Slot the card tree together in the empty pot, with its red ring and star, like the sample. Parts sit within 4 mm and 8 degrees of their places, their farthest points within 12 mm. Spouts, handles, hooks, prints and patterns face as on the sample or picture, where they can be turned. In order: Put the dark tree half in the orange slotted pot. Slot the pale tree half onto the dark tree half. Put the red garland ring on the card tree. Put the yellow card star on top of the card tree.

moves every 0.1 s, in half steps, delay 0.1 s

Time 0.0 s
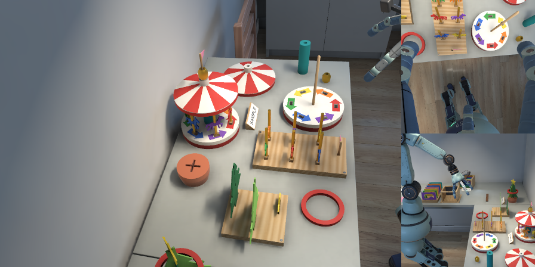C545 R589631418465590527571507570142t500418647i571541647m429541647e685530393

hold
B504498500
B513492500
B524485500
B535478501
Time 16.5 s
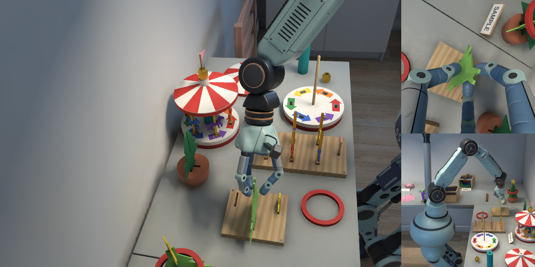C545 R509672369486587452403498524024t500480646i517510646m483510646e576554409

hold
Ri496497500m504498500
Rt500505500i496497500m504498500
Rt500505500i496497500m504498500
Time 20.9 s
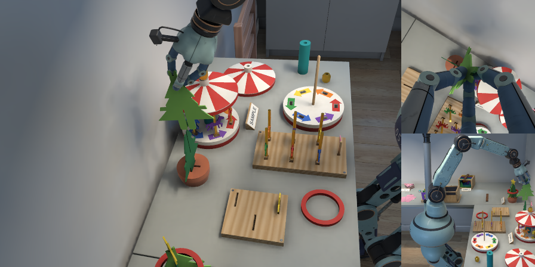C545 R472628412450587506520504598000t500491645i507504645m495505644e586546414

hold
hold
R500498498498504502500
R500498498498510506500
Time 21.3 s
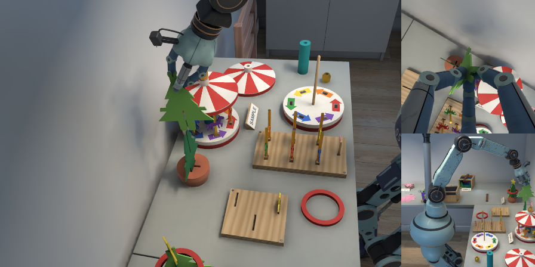C545 R472628412450586507521505598000t500491645i507504645m495505644e586546414

R500498498498510506500
R500500496498508506500
R500500498498506504500
hold
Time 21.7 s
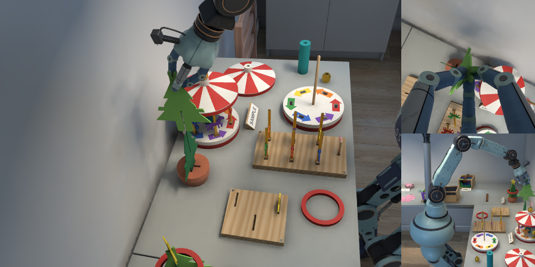C545 R472628412447584509528508596000t500491645i507504645m495505644e587545413

R500500500t499514492i493489494m512488489
hold
hold
R498506500
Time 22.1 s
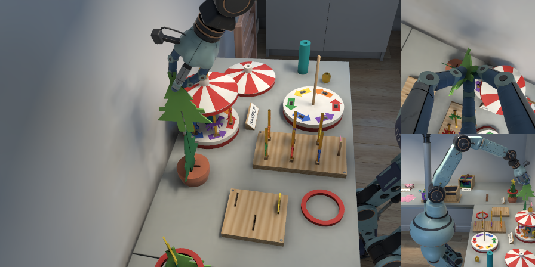C545 R472628412447584509528508596000t500490646i507503645m495504643e587545413

R498514500
R500520500
R500524500
R500532500
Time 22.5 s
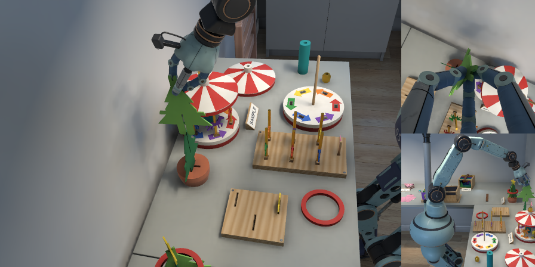C545 R472632412447584509528508596000t500490646i507503645m495504643e586546413

R500544500t499514492i493491494m511488490
R500552500
R498554500
R498548500
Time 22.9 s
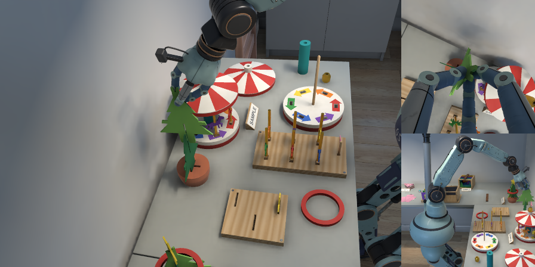C545 R472641412447584508528508596000t500490646i507503645m495504643e582549413

R500538500
R500530500i493491495m510487490
R500526500
R500524500
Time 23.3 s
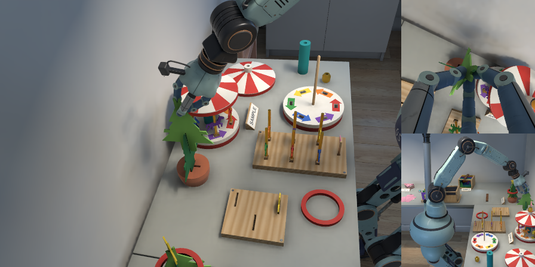C545 R472648412447584508527508596000t500490646i508503645m495504643e580551413

R500526500
R500530500
R500538500
R500542500
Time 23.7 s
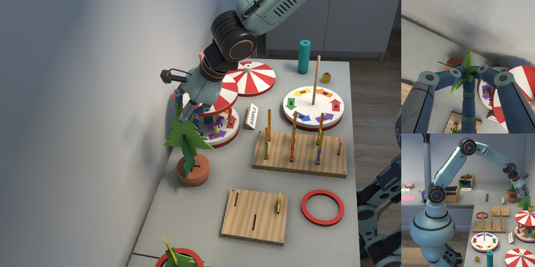C545 R472655412447584508527508596000t500490646i508503645m495504643e577553413

R498540500
R500534500
R500526500
R500516500t500515492i493492495m509486490
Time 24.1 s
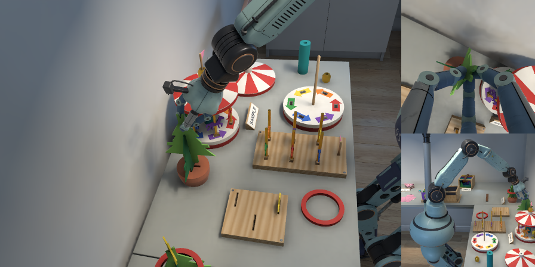C545 R471660412447584508527508596000t500490646i508503645m495504643e574555412

hold
hold
R500504498
R500504496
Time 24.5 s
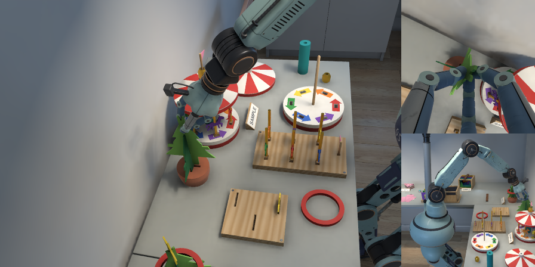C545 R471661411447584508527508596000t500490646i508503645m495504643e574556412

R500508496
R500512498
R500514500
R500512500
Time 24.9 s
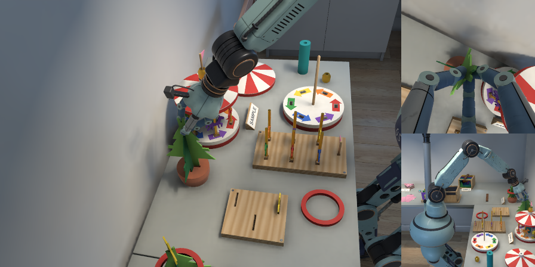C545 R471663411447584508527508596000t500490646i508503645m495504643e573556412

R500508500
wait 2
R500502500t500512494i495494497m507489493
R500500500t500504498i498498499m502496498
Rt500499500i501501500m499501500
R500498500t500497500i503502500m497502500
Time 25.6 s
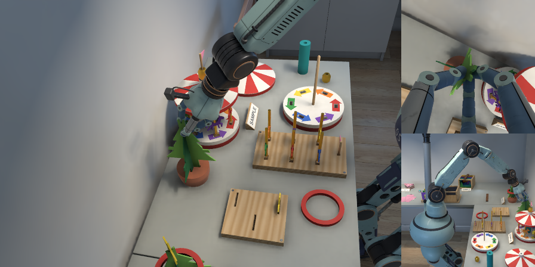C545 R471663411447584508527508596003t500488646i508504645m494505643e573557412

Rt500496500i504502500m497502500
R498496500
R498488500
R500478500t500499500i502501500m498500501
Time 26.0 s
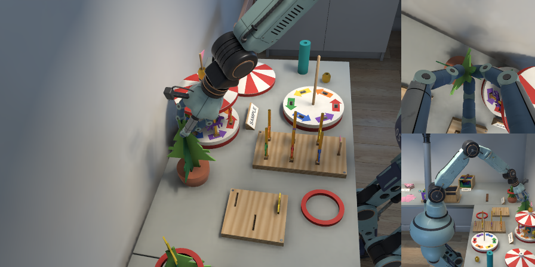C545 R471661411447584508527508596010t500485646i512506645m492507643e574556412

R500464502t500499500i503502501m496501502
R500454502t500498500m495501502
R500454508i502502501m496501502
R500462512m497501501
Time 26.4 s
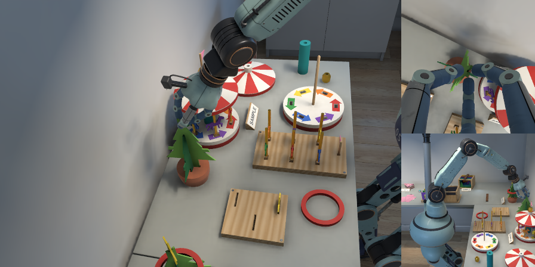C545 R471653412447584508527508596015t500484646i514507646m488508645e578553413

R500480512m498501501
R500500510
hold
R500502504
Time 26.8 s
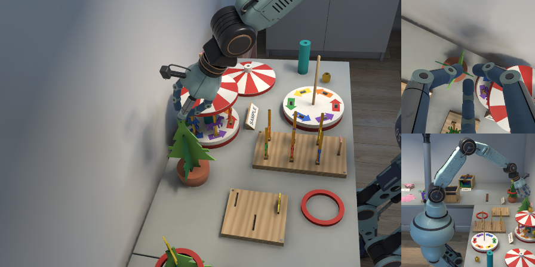C545 R471651414447584508527508596017t500483646i514508646m486508646e579552414

R500500502
hold
hold
R498504502
R496508506
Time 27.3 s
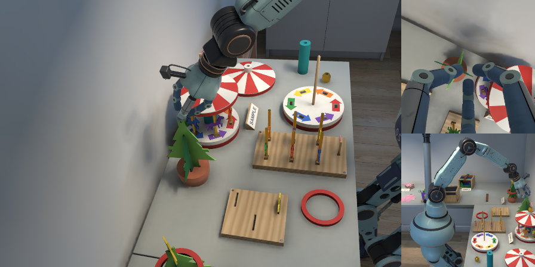C545 R471651414447584508527508596017t500483646i514508646m486508646e578552414

R498514506
R500518502
R504520500
R504522500t500499501
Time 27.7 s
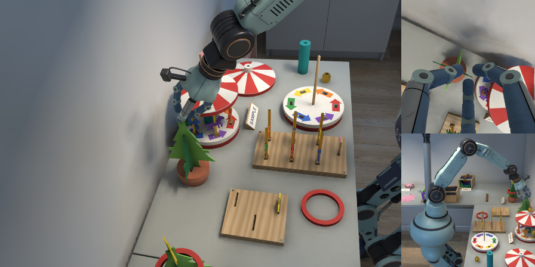C545 R471654415447584508527508596017t500484646i514508646m486508646e577553414

R502518498
R500514496
R500510496t500499501
hold
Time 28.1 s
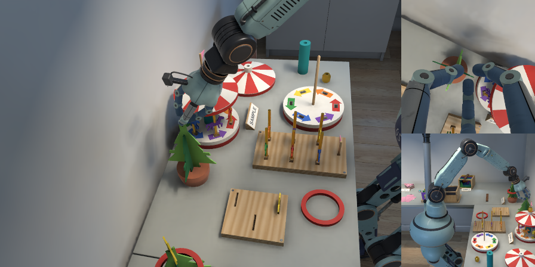C545 R471656415446584508527508596016t500485646i514508646m486508646e576554414

Rt500497502
hold
Rt500496502
Rt500495502
hold
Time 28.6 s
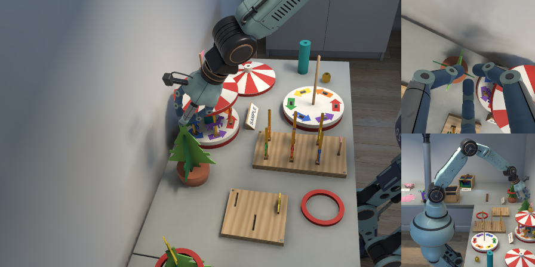C545 R472656414446584508527508596016t500485646i514508646m486508646e576553414

Rt500495502
Rt500496502
hold
hold
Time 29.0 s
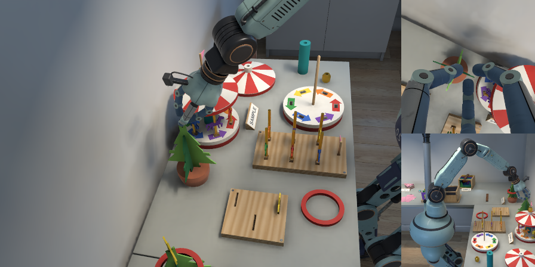C545 R472656414446584508527508596017t500483647i514508646m486508646e576553414

Rt500497502
hold
Rt500497502
hold
R500504500
R500492500
R506476498500498498500t500485501i511506500m489506500
R516458491500494496500t500473499i521512500m479512500
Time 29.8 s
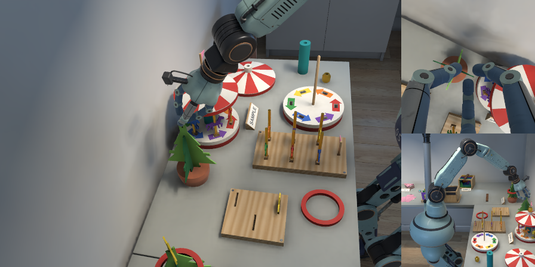C545 R472653414447584508527508596023t500478649i516509647m484509646e578552414

R539454483500488494500t500469498i530517500m470517500
R567464470500482492500t500466498i534520500m466519500
R585478461500478488500t500473499i529517500m471517500
R591494459500476486500
